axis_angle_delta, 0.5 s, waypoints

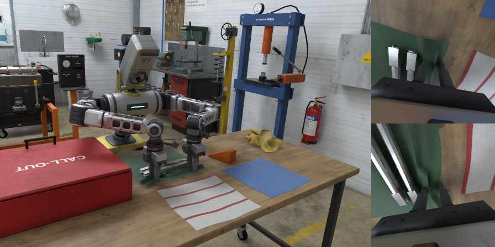R 503 -119 13, 1 0 -100, 100 0 1, 28. L 503 70 13, 1 0 -100, 100 0 1, 28. Base. Camera 1460 -673 573, -78 56 -28, 57 82 5

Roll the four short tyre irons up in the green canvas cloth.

right position: -0.5 -0.1 -0.2; rotation: -0.35 0.93 0.07 0.7; gripper: 2.1
left position: -0.5 0.0 -0.2; rotation: 0.34 0.94 0.09 0.5; gripper: 2.1
base: 0.0 0.0 0.0
